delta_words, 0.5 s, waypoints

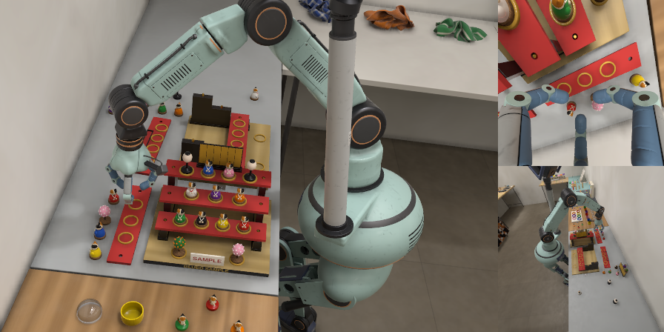R -176 966 1039, 2 100 0, -86 2 -51, 39, tips 0 -28 133, 24 14 133, -24 13 132. Base. Camera 1808, 7 63 77, 99 -11 0

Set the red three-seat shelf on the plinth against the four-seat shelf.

R left 4 down 42 near 6 cw 2t500501500i500500500m500500500 B500500500
